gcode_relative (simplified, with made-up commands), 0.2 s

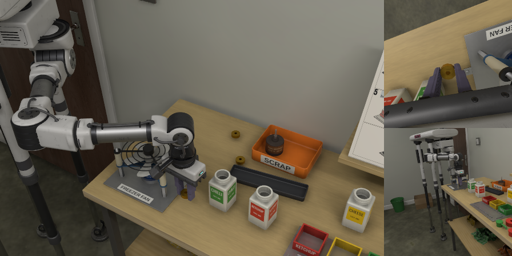R 693 -315 74, 0 0 -100, -88 48 -1, 27. Base. Camera 883 -1124 998, -15 75 -64, 99 16 -5

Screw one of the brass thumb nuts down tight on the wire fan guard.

G91 G1 X-7.1 Y3.5 Z27.6 A0.1 B0.4 C22.1 S0.0
